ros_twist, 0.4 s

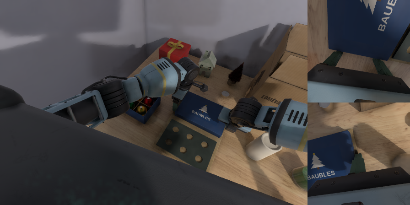R 531 -170 796, 33 -8 -94, -20 -98 1, 0. L 579 59 790, 1 0 -100, -98 19 -1, 90. Base. Head 21 54. Camera 134 26 1385, 54 20 -81, 35 -94 0

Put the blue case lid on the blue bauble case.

right_twist: {linear: {x: 0.001, y: 0.003, z: 0.005}, angular: {x: 0.00, y: 0.00, z: 0.00}}
right_gripper: {position: 0.000}
left_twist: {linear: {x: -0.001, y: -0.003, z: 0.005}, angular: {x: 0.01, y: 0.00, z: 0.00}}
left_gripper: {position: 0.090}
cmd_vel: {linear: {x: 0.000, y: 0.000}, angular: {z: 0.000}}
head: {pan: 0.00, tilt: 0.00}
